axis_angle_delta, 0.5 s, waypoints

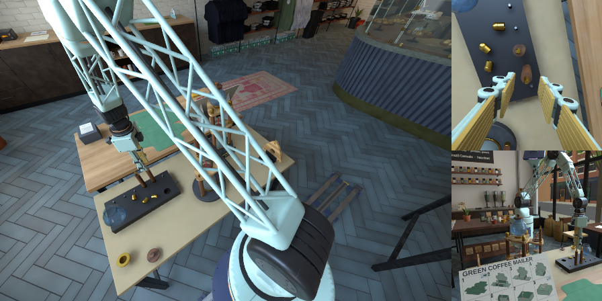R 746 188 940, 0 0 -100, 92 -39 0, 44. Base. Camera 42 163 1661, 53 -40 -75, -60 -80 0

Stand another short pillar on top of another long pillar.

position: 0.0 0.0 -6.9; rotation: 0.41 -0.90 -0.14 0.1
base: 0.0 0.0 0.0
